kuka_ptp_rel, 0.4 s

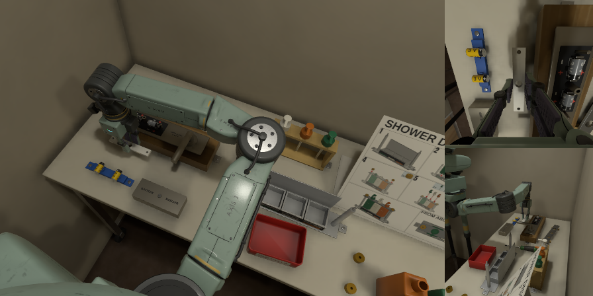R joints 0 103 -86 105 -76 90 5, 512 391 66, 0 0 -100, 98 18 0, 21. Torso joints 618. Base. Camera 253 -38 797, 47 23 -85, 54 -84 7

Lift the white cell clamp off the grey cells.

PTP_REL {A1 -0.13, A2 -2.37, A3 -3.61, A4 3.45, A5 -3.44, A6 -3.36, A7 2.90}
GRIP(0.4)
